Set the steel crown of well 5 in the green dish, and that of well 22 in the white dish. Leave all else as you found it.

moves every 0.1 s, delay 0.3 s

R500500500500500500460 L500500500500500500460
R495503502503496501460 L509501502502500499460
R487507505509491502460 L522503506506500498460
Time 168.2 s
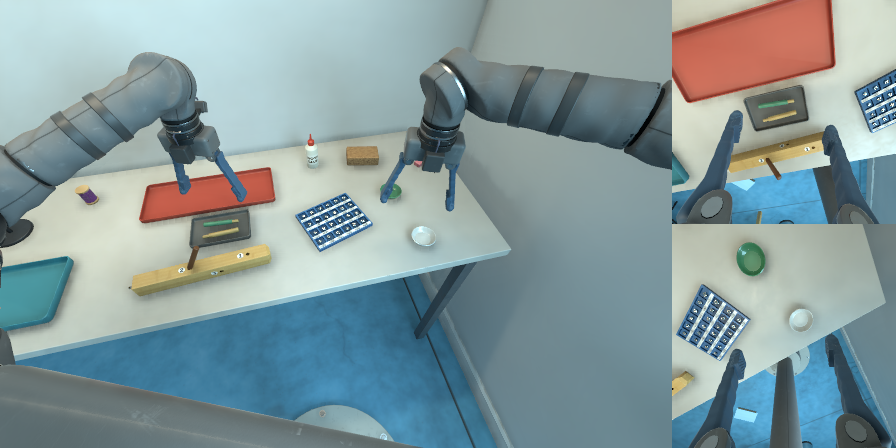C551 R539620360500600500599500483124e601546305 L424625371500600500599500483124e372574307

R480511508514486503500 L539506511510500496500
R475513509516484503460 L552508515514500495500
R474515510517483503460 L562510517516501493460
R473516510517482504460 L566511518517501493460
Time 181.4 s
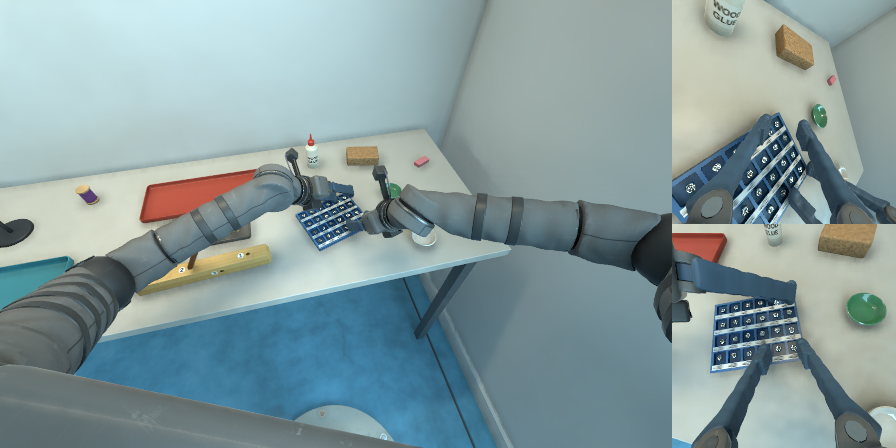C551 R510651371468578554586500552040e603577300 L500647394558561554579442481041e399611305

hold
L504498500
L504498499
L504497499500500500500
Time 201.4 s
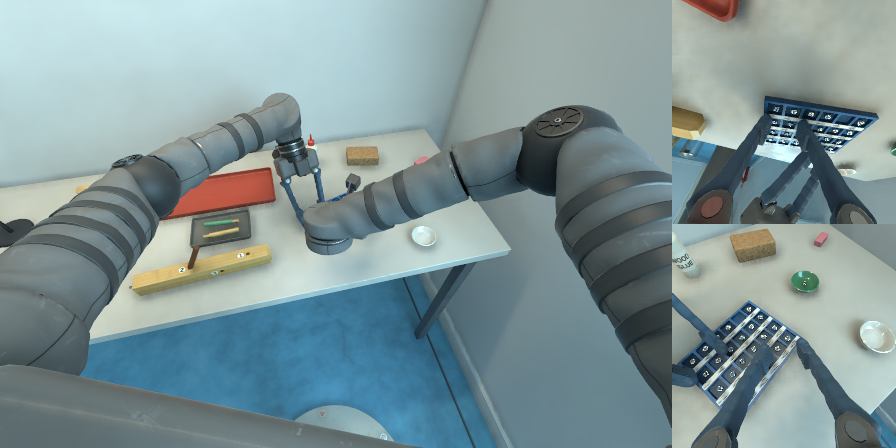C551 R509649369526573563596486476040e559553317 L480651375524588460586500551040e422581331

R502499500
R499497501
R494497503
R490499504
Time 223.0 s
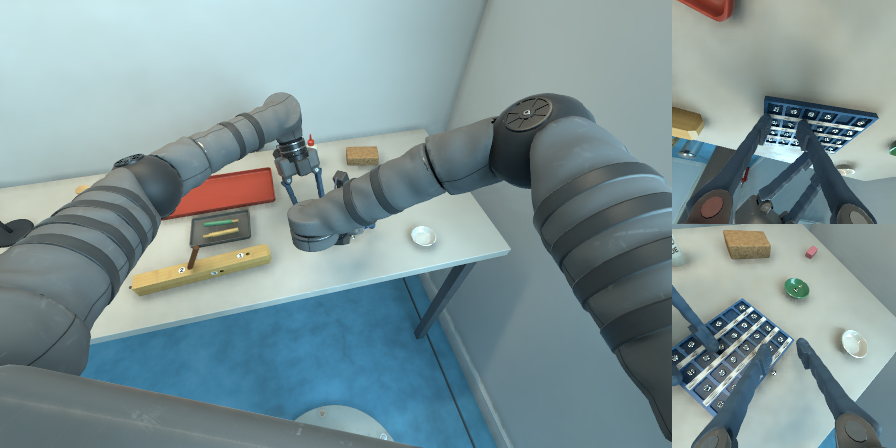C551 R512647368540570559592468477040e550550317 L481651376524588460586500551039e422581331

hold
hold
R499498499494496501480
R498496497489492503500e524495501
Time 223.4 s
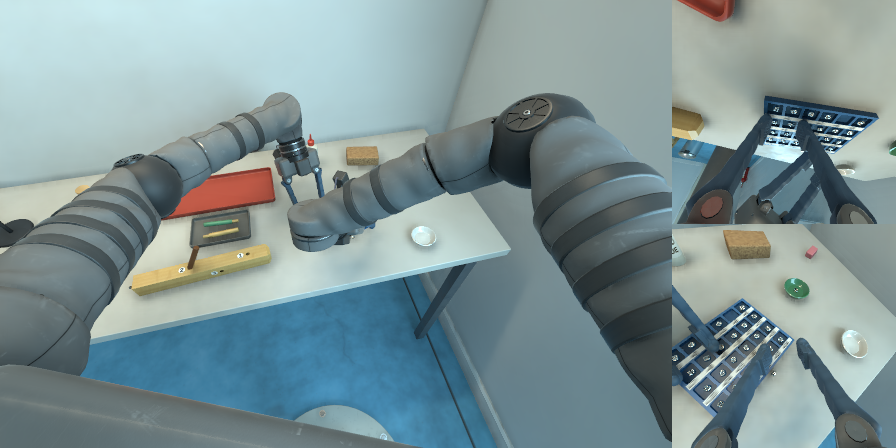C551 R512647368540570559592468477040e550550317 L481651376524588460586500551039e422581331

R497496496485488504500
R496499495484486505500
R496501495483486505500
R496502495483486506500
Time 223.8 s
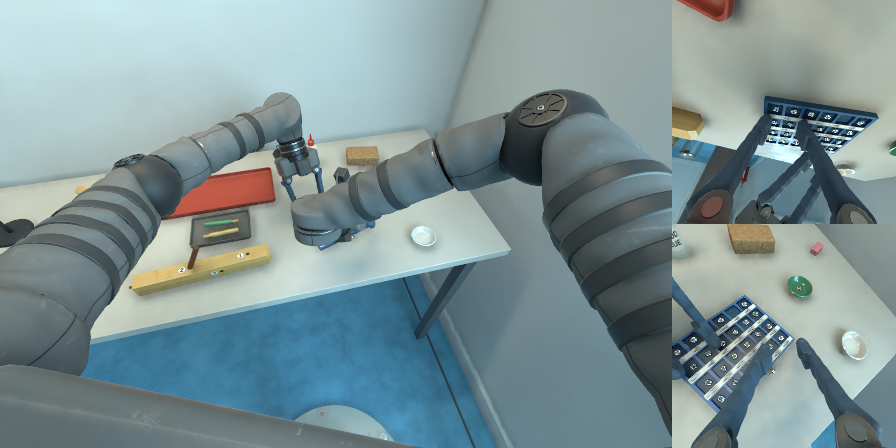C551 R511646367536575556593468484036e552549317 L481651376524588460586500551039e422581331

R496503495483486506500
R496504494483486506500
R497505494483486505500
R496505494483486505500
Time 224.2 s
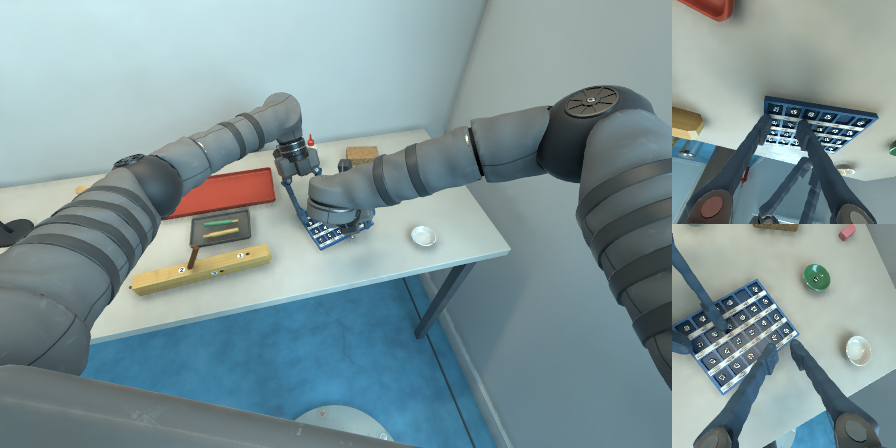C551 R510646365523586545596472505020e563548317 L481651376524588460586500551039e422581331

R497505494483486505500
R496505494483486505500
R497506494483486505500
R497507494482486505500
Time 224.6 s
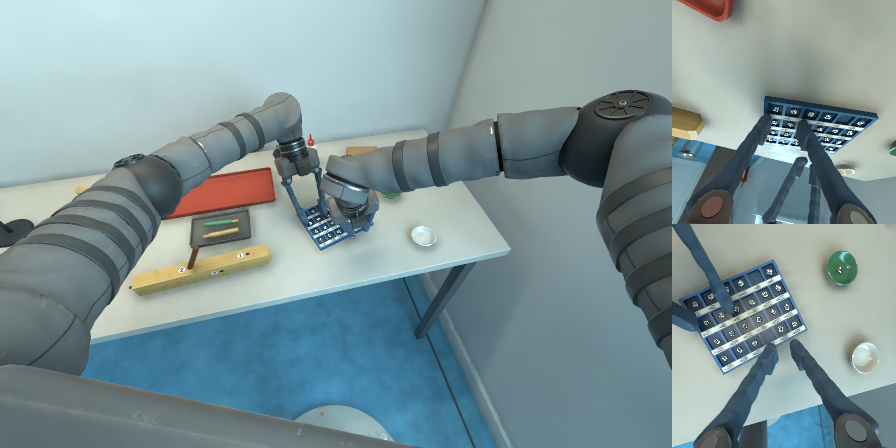C551 R509648363512594531595480525020e570549316 L481651376524588460586500551039e422581331

R497507494483486505500
R497507494485488505500
R497506496490492504500
hold
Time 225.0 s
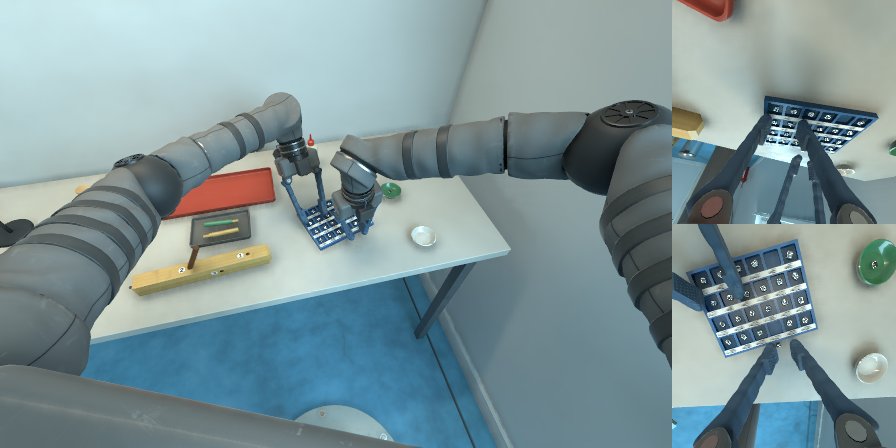C551 R508650361503599510589493544020e572552316 L481651376524588460586500551039e422581331

R499502500498498501500
hold
hold
hold
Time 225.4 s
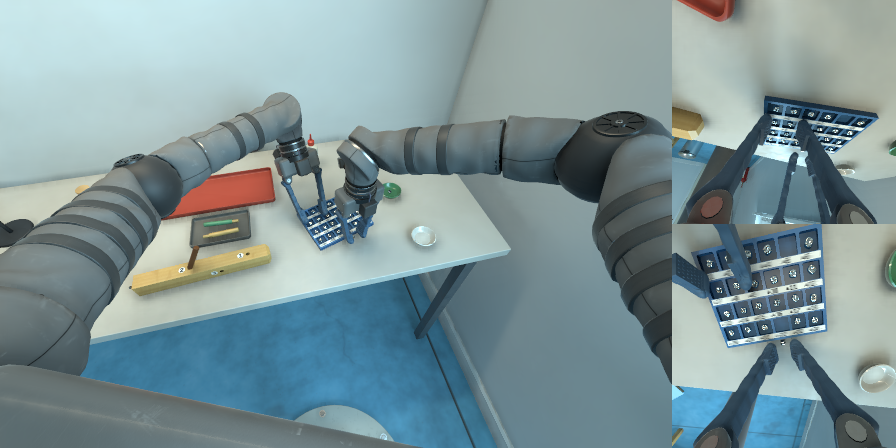C551 R507651360499600502586500551020e572554316 L481651376524588460586500551039e422581331

R501505500
R501509500
R501512500
R500512500
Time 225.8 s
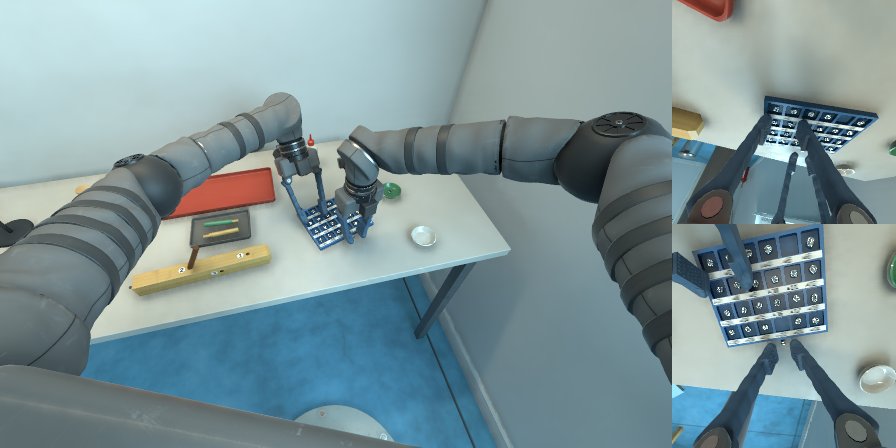C551 R507651360499600502586500551020e572555316 L481651376524588460586500551039e422581331

hold
R500505501
hold
hold
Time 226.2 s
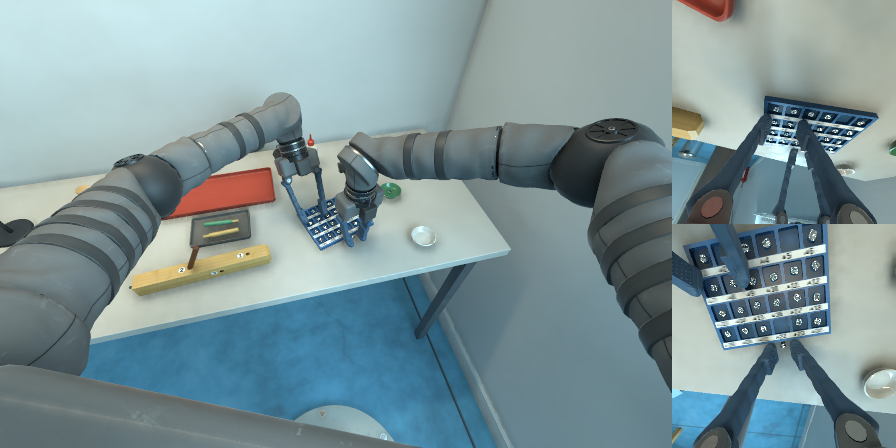C551 R507655359499600502586500551020e572556316 L481651376524588460586500551039e422581331

R500502501500500500489
hold
hold
hold
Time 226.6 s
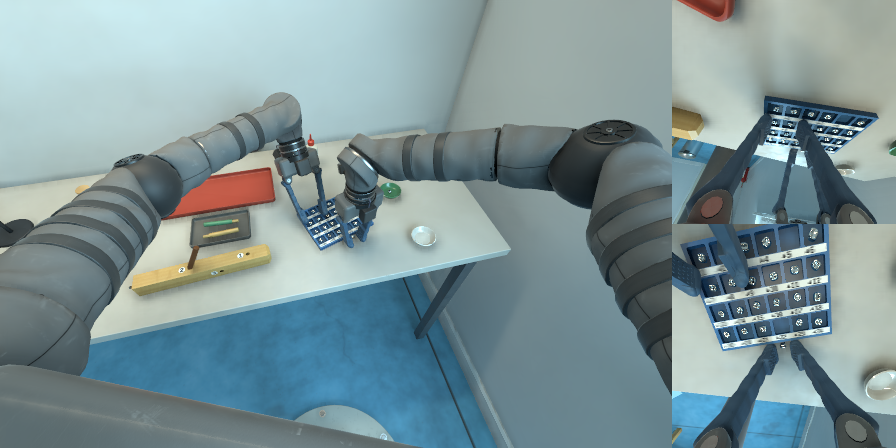C551 R507655359499600502586500551020e571557316 L481651376524588460586500551039e422581331

hold
R501502501500500500497
hold
R501500500
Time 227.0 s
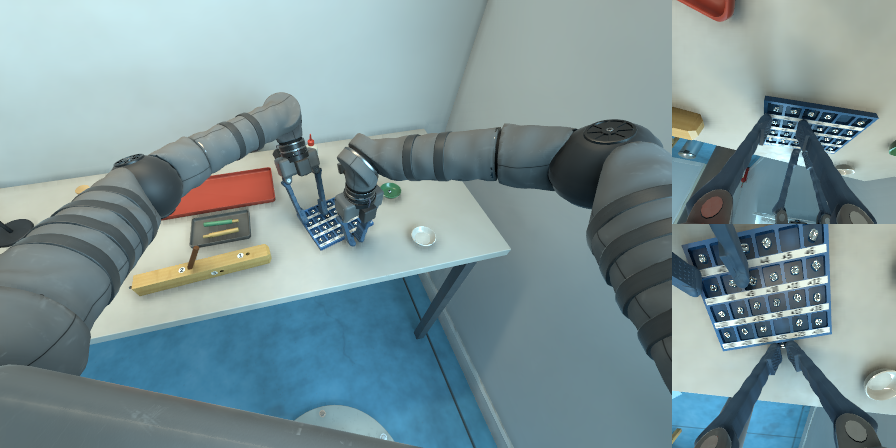C551 R507655359499600502586500551008e572557316 L481651376524588460586500551039e422581331

R501498500
R501491500
R501485500
R501486500499500499508
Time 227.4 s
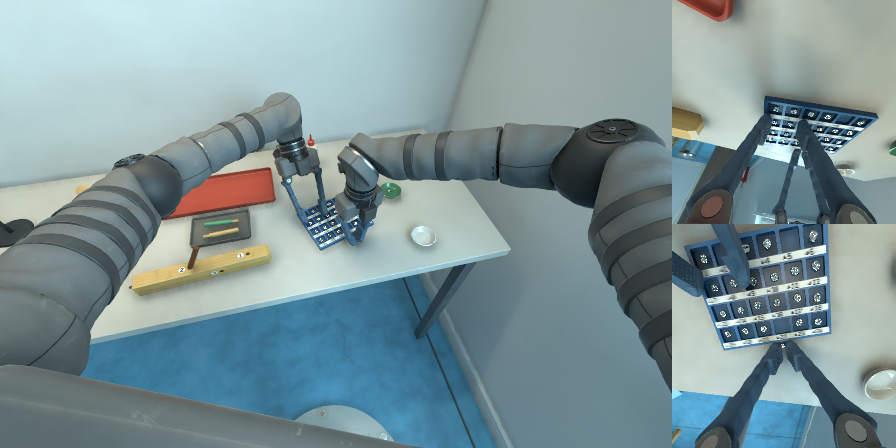C551 R507654359498600502586500551005e572557316 L481651376524588460586500551039e422581331

hold
hold
hold
hold
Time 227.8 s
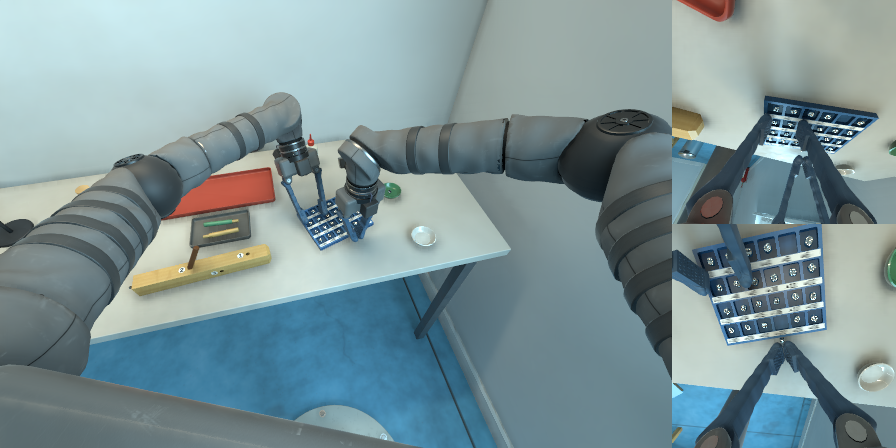C551 R508650359499600502586500551002e573553316 L481651376524588460586500551039e422581331

L500501501500500500500
hold
hold
L500501500
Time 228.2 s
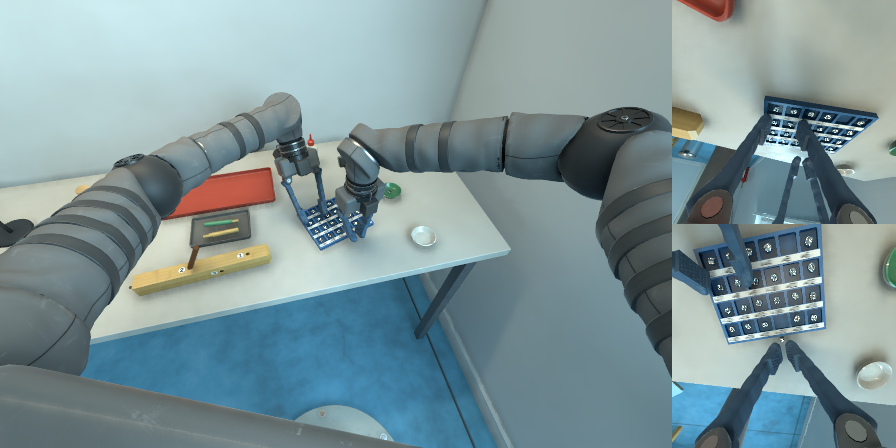C551 R508650359499600501586500551007e572553316 L481651376524588460586500551039e422581331

hold
R500500500500500500513
hold
hold
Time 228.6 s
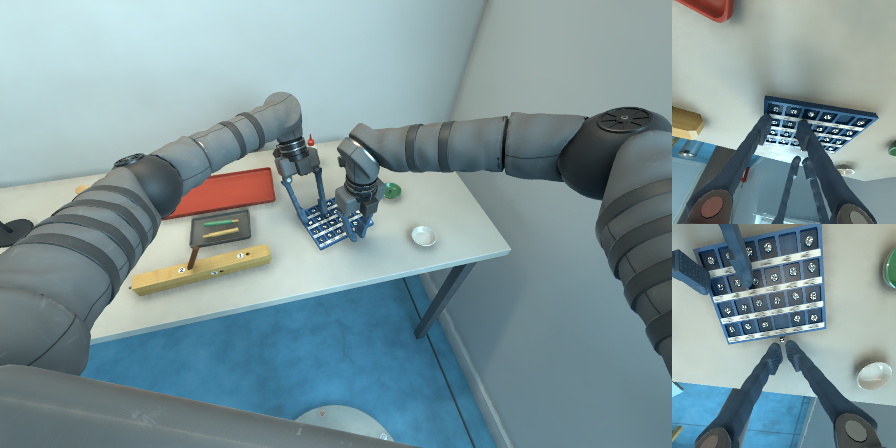C551 R508650359499600501586500551007e572553315 L481651376524588460586500551040e422581331

hold
R500502500 L500500500
R500508500 L500496500
R499513499 L499492500
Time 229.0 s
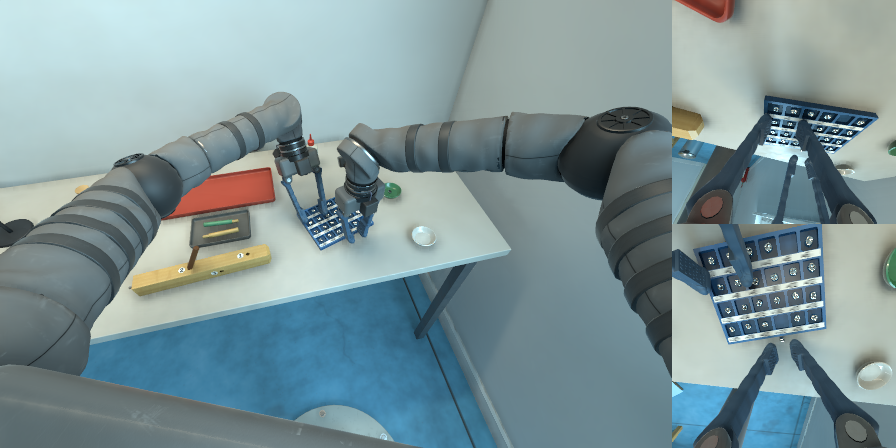C551 R508650359499600501586500551020e572553315 L481651376524588460586500551040e422581331

R499514499 L498488503
R499512500 L496487506
R498508503 L495488509
R497504505 L494491511
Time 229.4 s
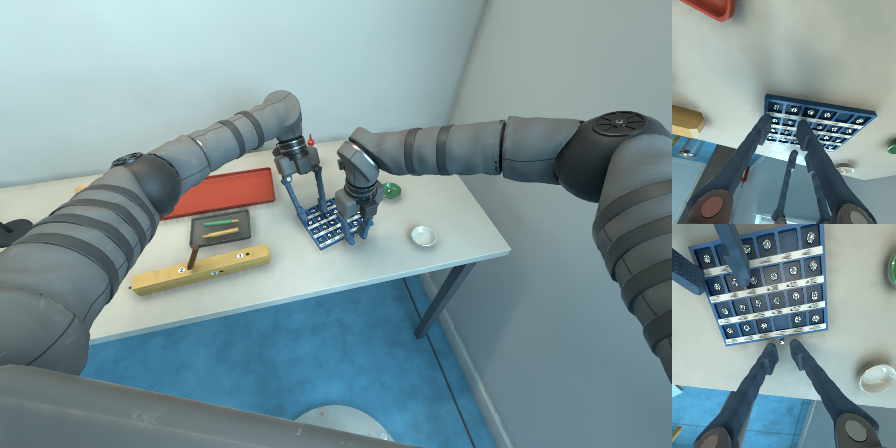C552 R512652358500600501586500552020e577554315 L486650375524588460586500551040e427581330

R496501507 L493495512
R495500508 L493498511
R495500508
R495500508e491496501 L498500504
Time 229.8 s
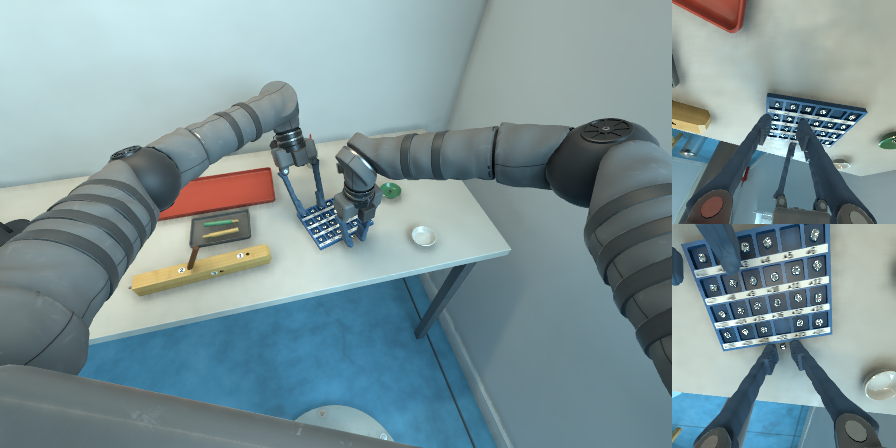C551 R507655360500600501586500551020e571556315 L479646378524588460586500551040e423578332

R497500506e491492501
R498499505e493490501
R499496502e497490501
R500493499500502500500
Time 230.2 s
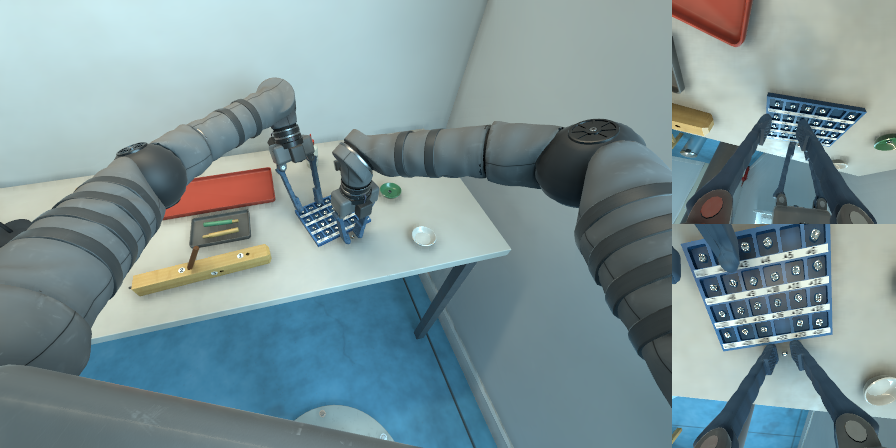C552 R510655362499600501586500552020e573557315 L483646380524588460586500551040e430577332

R502490496499505500500
R503490495499513500496
R503492496499529500500
R502496498499545500500
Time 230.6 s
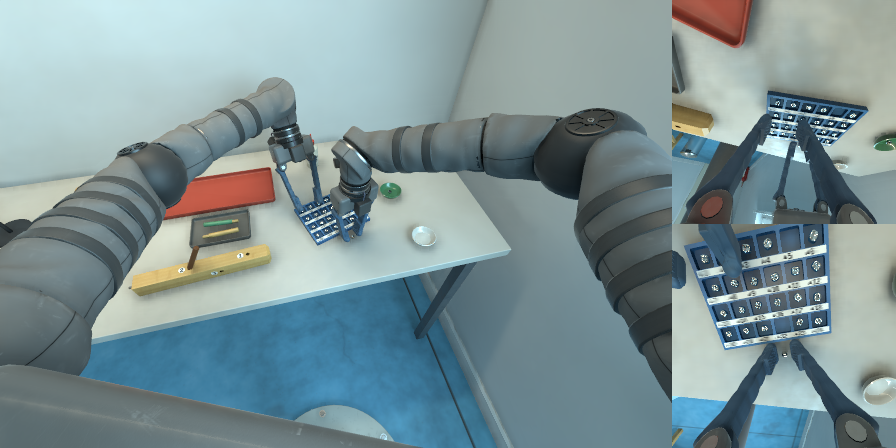C551 R505654363499600501586500550020e566554316 L478646381524588460586500551040e425577333

R500499499499558500500
R500500500499564500500
R500500500500566500500
R500500500500567500500
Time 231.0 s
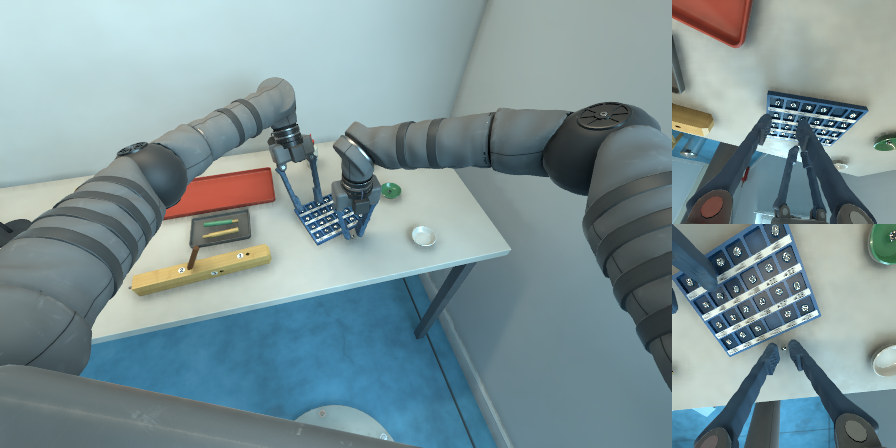C551 R506651362500600500598500518016e568552316 L478646381524588460586500551040e425577333

R500500500500567500500
R500500500500561500500
R500500500500542500500
R500500500500522500500
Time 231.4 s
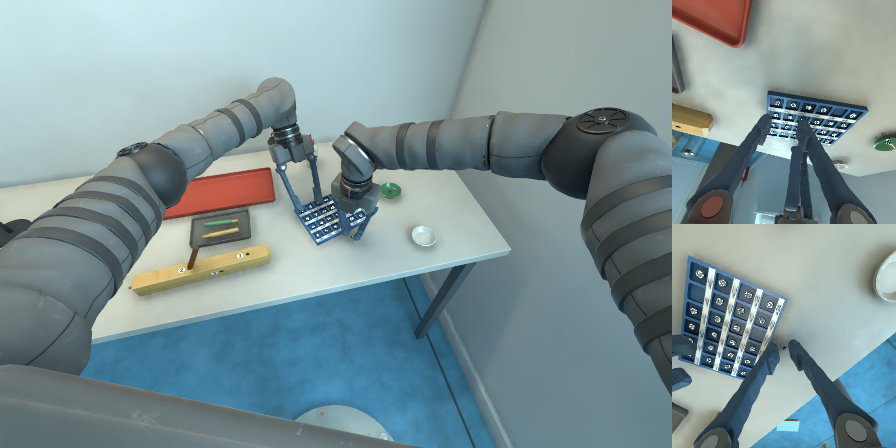C552 R511651361500600500585500447016e573554316 L482646380524588460586500551040e430577332

hold
hold
hold
R500505500500500500497
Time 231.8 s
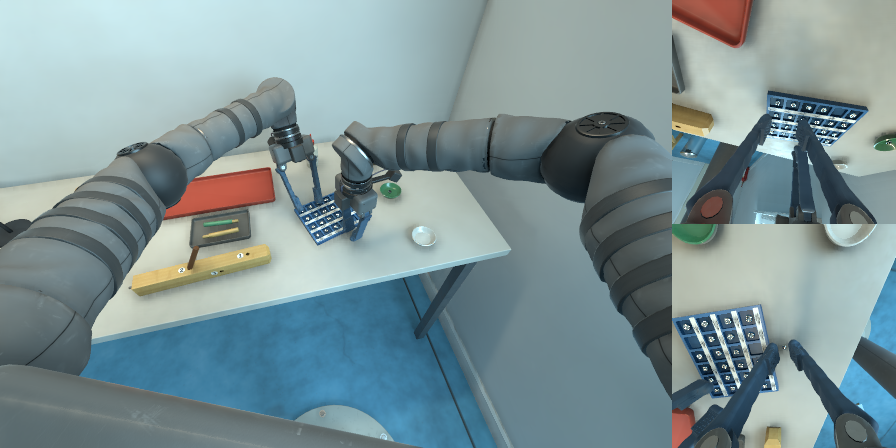C551 R506651362500600500552500415016e568555316 L478646381524588460586500551040e425577333

R500510499
R500513499
R500512500
R500508500
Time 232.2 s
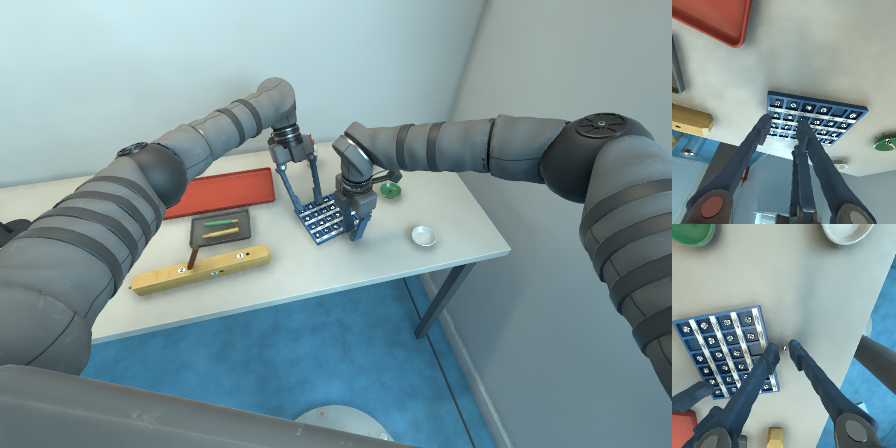C551 R506652361500600500551500414016e568556316 L478646381524588460586500551040e425577333

hold
hold
R500502499500500500494
hold
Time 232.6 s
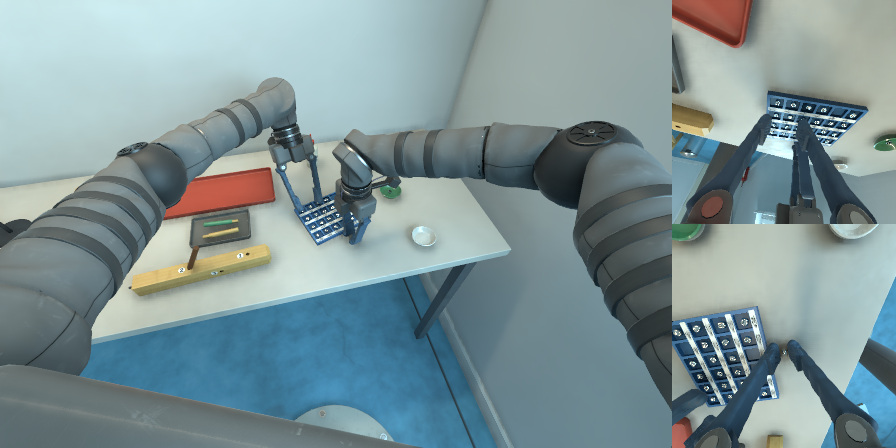C551 R506655361500600500551500414013e568558316 L478646381524588460586500551040e425577333

hold
hold
hold
hold
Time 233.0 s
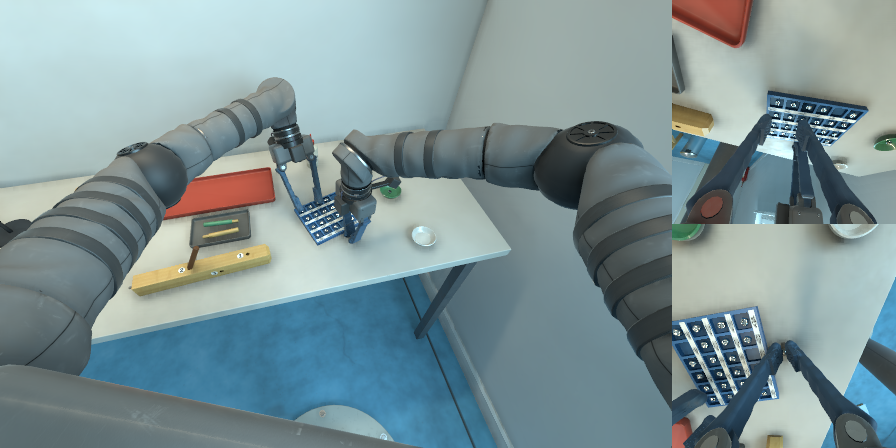C551 R506655361500600500551500414005e568558316 L478646381524588460586500551040e425577333

R500500500
R500498500
R500495500
R500491500
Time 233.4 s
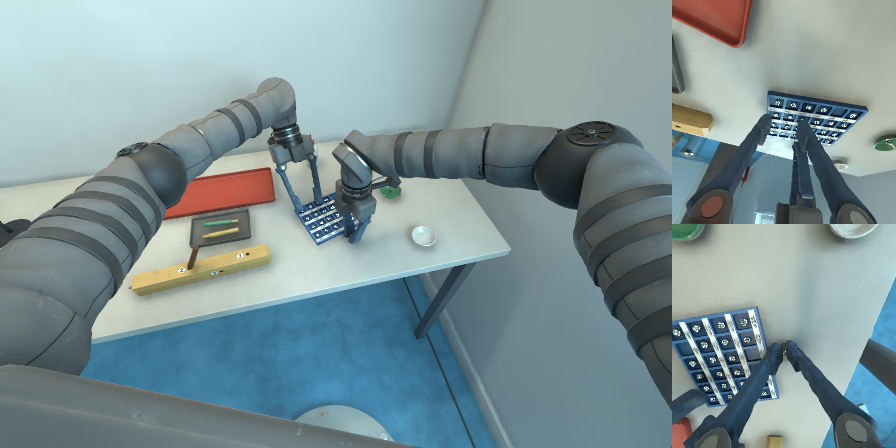C551 R506655361500600500551500414005e568558316 L478646381524588460586500551040e425577333

R500491500
hold
R500497500
hold
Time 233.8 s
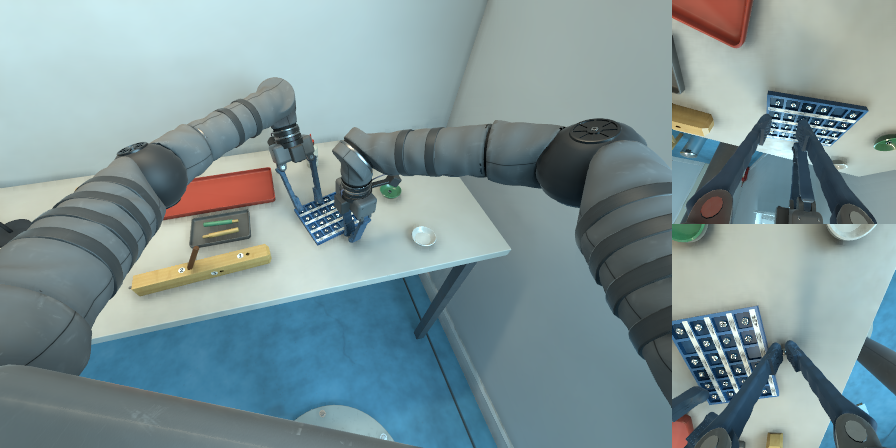C551 R506654361500600500551500414005e568557316 L478646381524588460586500551040e425577333

hold
hold
hold
hold
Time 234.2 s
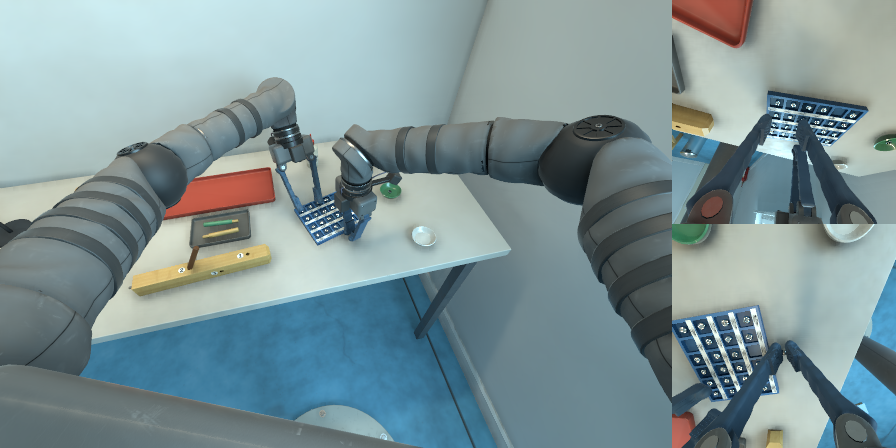C551 R506653361500600500551500414005e568556316 L478646381524588460586500551040e425577333

R500499500
R500499499
hold
hold
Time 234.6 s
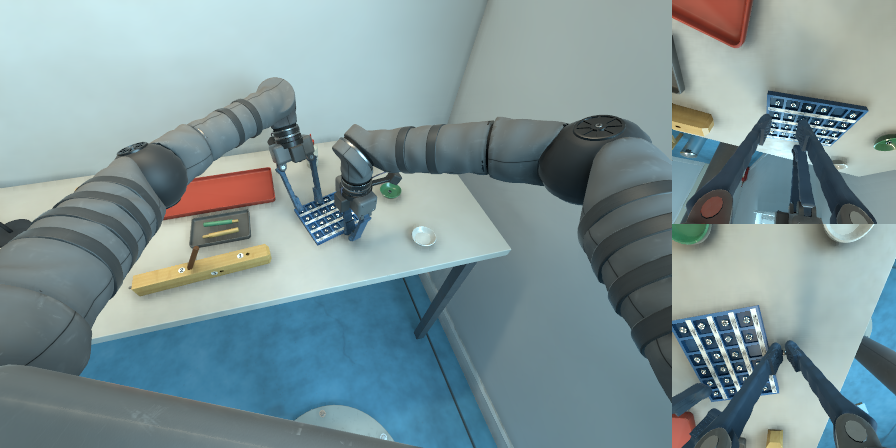C551 R506653361500600500551500414005e568556316 L478646381524588460586500551040e425577333

hold
R512493500 L501500509506500504500
R526486500 L502499518512500507500
R544483500 L503501525517500510500
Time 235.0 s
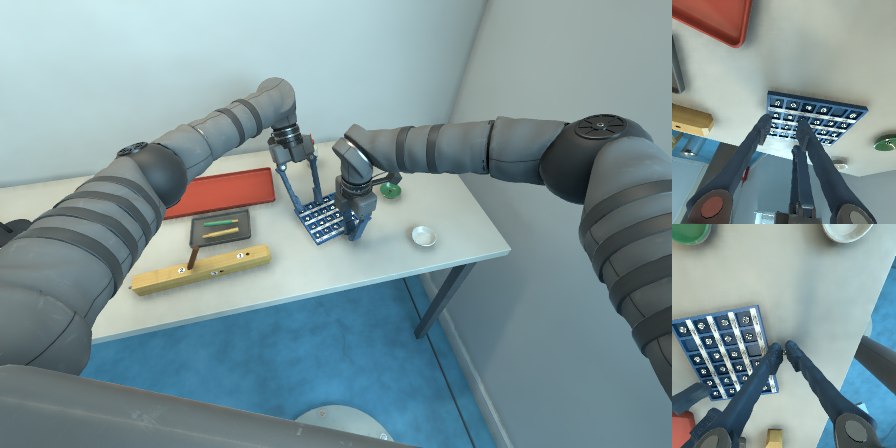C551 R506652361500600500551500414005e568556316 L478646381524588460586500551040e425577333

R556485499 L503504528519500511500
R565489499 L503508529520500512500
R569493499 L504510529520500512500
R568497499 L504513526518500510500
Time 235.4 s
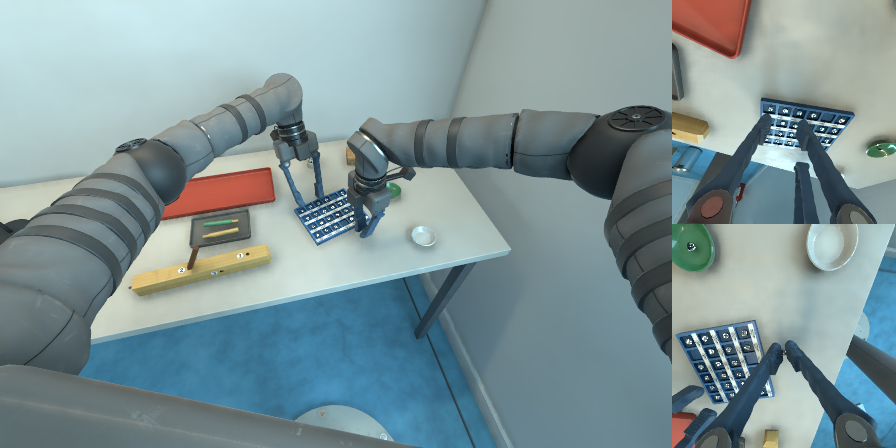C552 R520648361500600500551500414005e580553314 L483646386517594472586500551040e430576332

R563500499 L503515522515500508500
R552504499 L502514515511500506500
R539505499 L501512509
R525507499 L500508505
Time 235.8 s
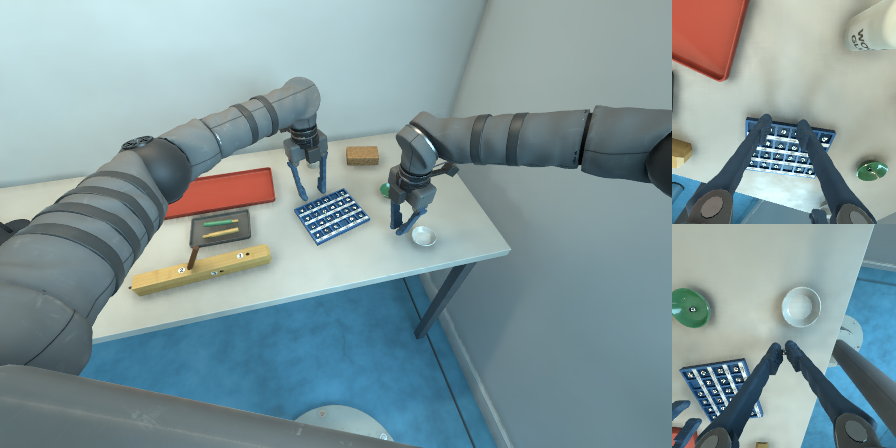C552 R542646360500600500551500414005e597549309 L484650395504600492586500551040e432575333

R515507499
R508506500 L500502501501500500500
hold
hold
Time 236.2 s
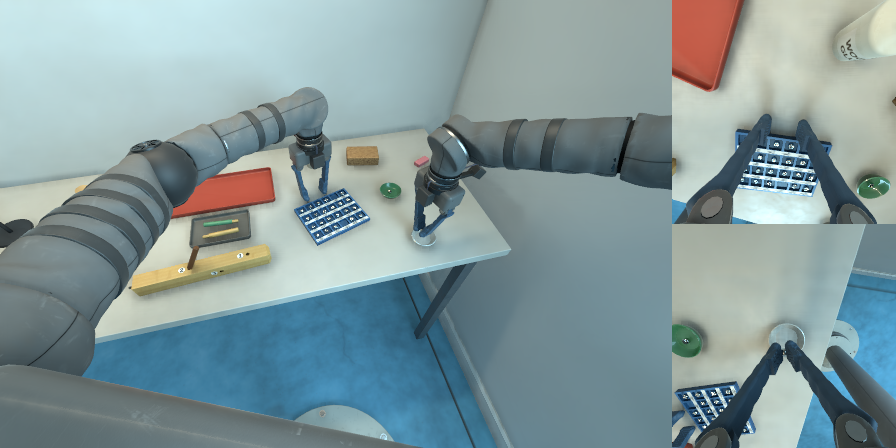C552 R554648360500600500551500414005e606549304 L484653398500600499586500551040e434577332

hold
R500500500
hold
R500502499 L500501499
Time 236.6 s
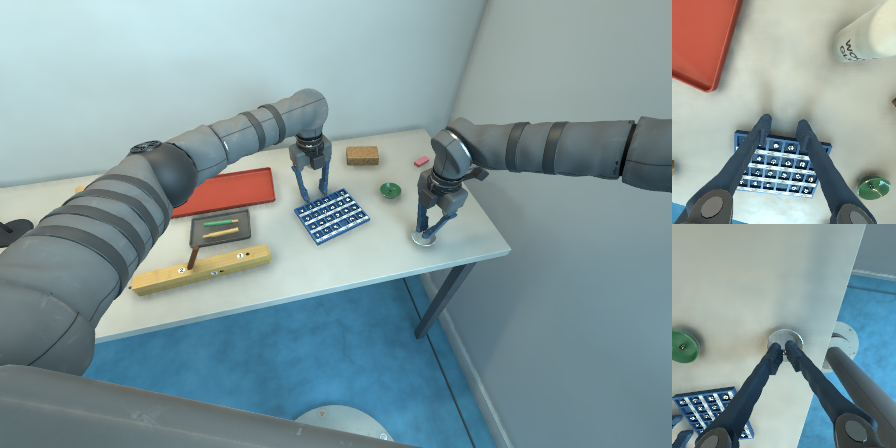C551 R551649361500600500551500414005e602549304 L479653399500600500586500551040e429577333

R500505499 L501503497
R500509498 L503504495
R500511499 L505503492
R500511499 L505502491
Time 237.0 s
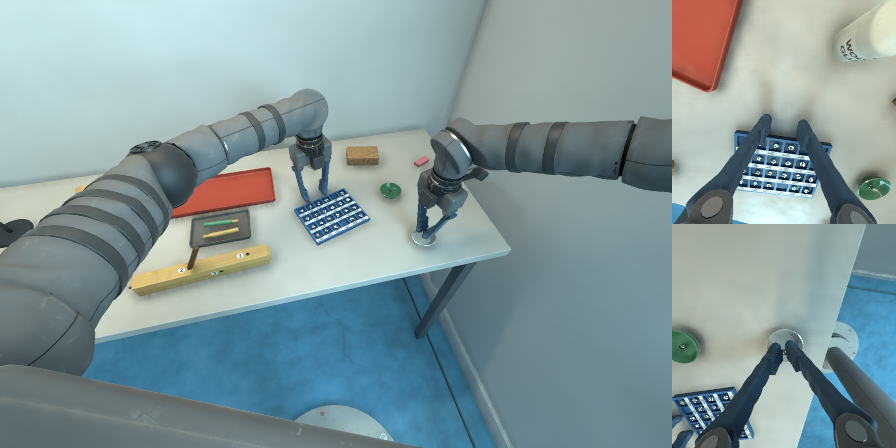C551 R551649360500600500551500414005e602550304 L480654398500600500586500551040e429577333

R500509500 L506501490
R500507500 L506501490
R500505500 L505500491
R500503500500500500507 L504500494
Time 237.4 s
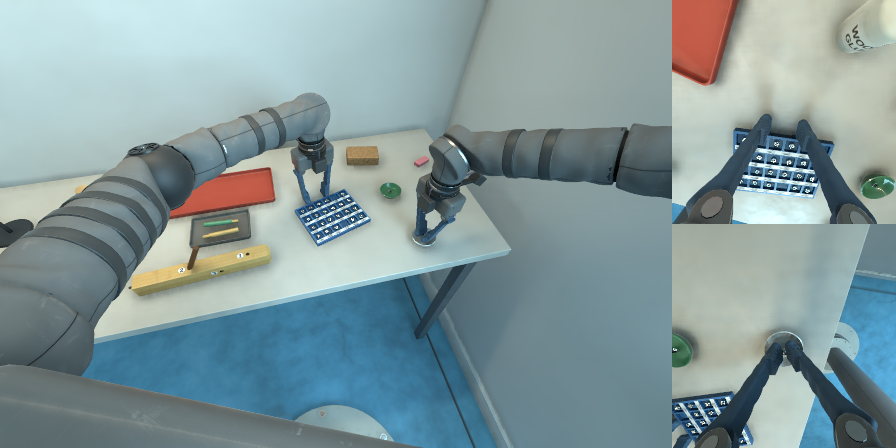C552 R556653360500600500551500414005e607551304 L486655396500600500586500552040e433578332

hold
L501500498
hold
hold
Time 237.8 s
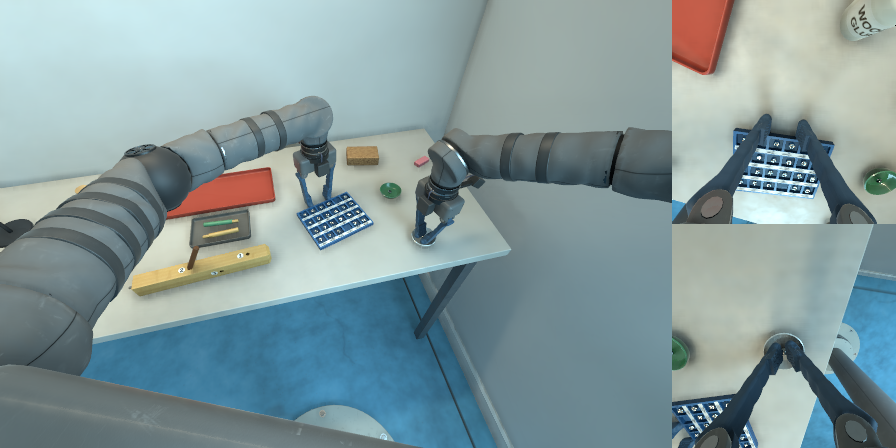C551 R551654360500600500551500414005e601552305 L482655394500600500586500551040e426578333

hold
hold
hold
R501495500 L499498502
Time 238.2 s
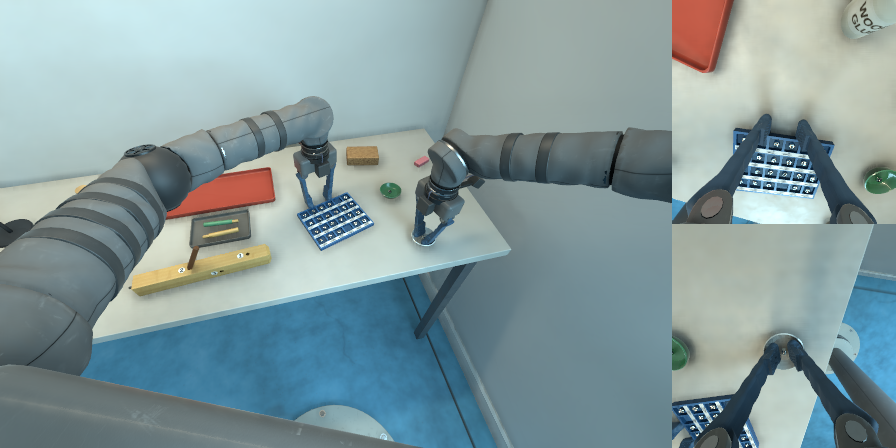C551 R551654360500600500551500414013e601552305 L483655393500600500586500551040e426578332

R501489500 L498494504
R500479500 L497484506
R499470498500500500540 L496472505500500500520
R499460494500500500540 L495458501
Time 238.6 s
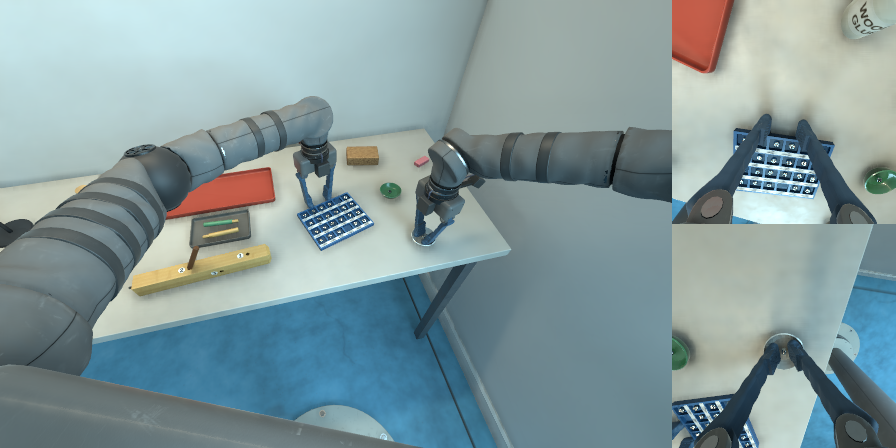C551 R551653360500600500551500414013e601552305 L482654393500600500586500551040e426578332

R498454488500500500540 L494449495
R497454483500500500540 L493447487
R496458480500500500540 L492451481
R496468480499500500531 L493461479
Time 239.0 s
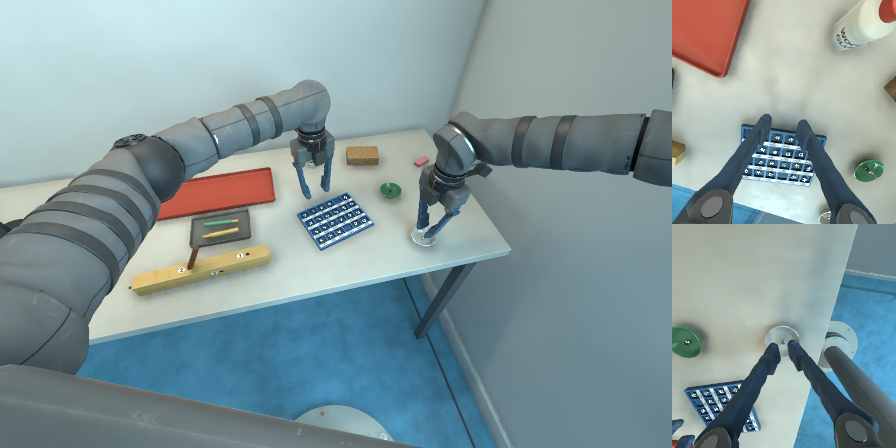C552 R556643359500600500551500414013e608547303 L486645394500600500586500552040e430574333

R498477483 L494472481
R498487488 L496484487
hold
hold
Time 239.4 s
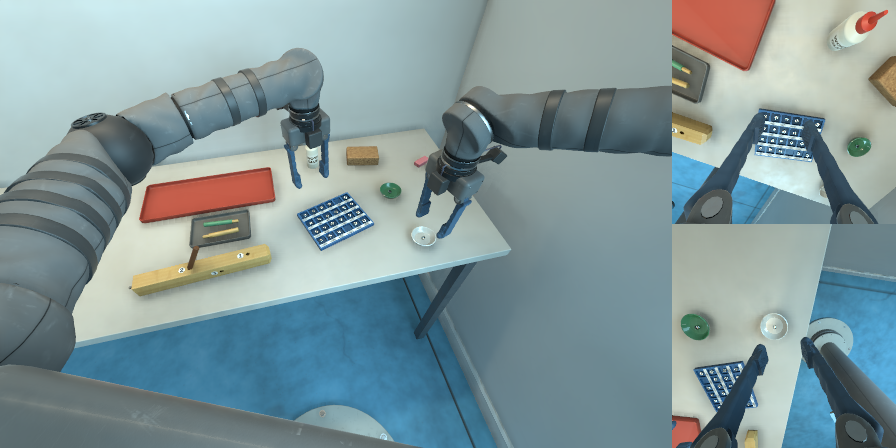C551 R550630353500600501551501414053e607538300 L479629389500600501586499551060e417566334

hold
hold
hold
hold
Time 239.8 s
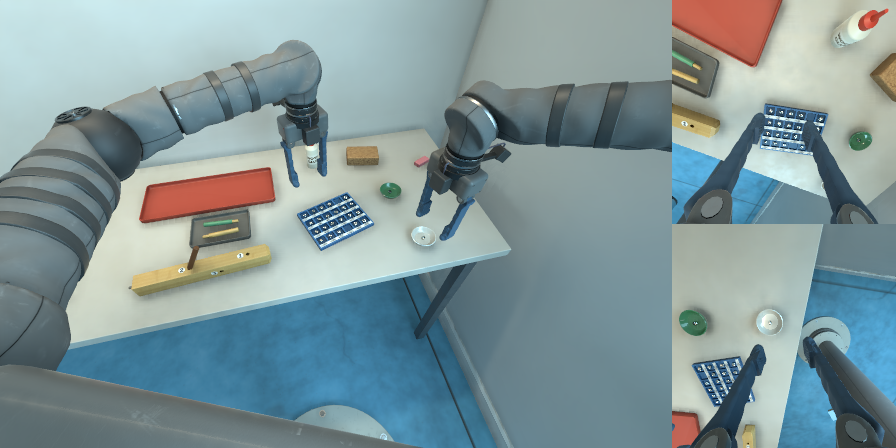C551 R549628351500600500551500414060e608536298 L478627387500600500586500551060e414564333

hold
hold
hold
hold
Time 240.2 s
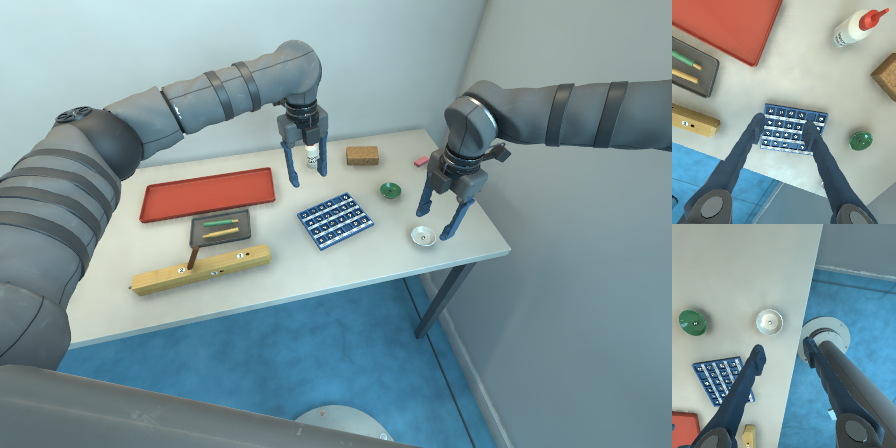C551 R549628351500600500551500414060e608536298 L478627387500600500586500551060e414564333

hold
hold
hold
hold
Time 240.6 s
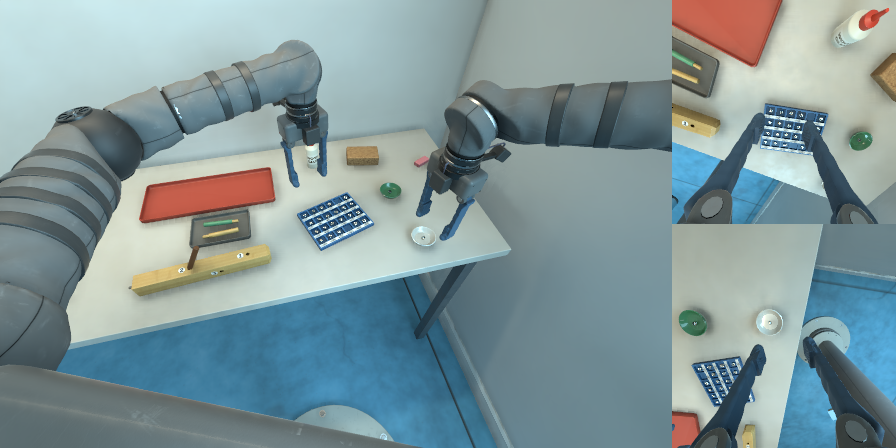C551 R549628351500600500551500414060e608536298 L478627387500600500586500551060e414564333

hold
hold
hold
hold
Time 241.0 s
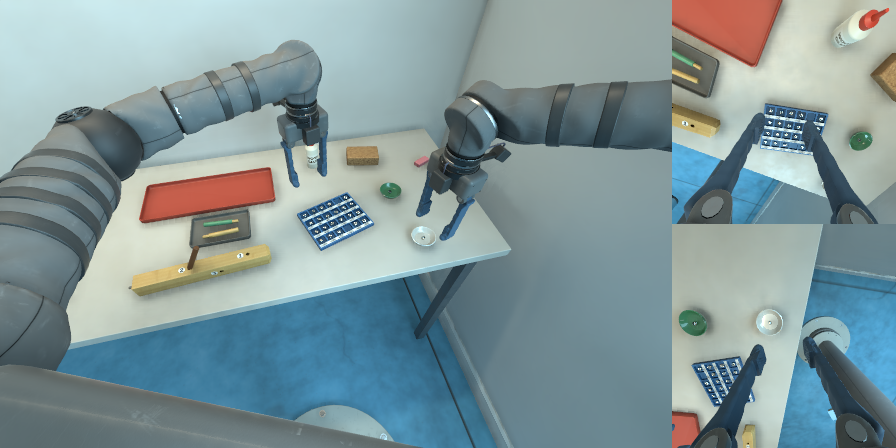C551 R549628351500600500551500414060e608536298 L478627387500600500586500551060e414564333

hold
hold
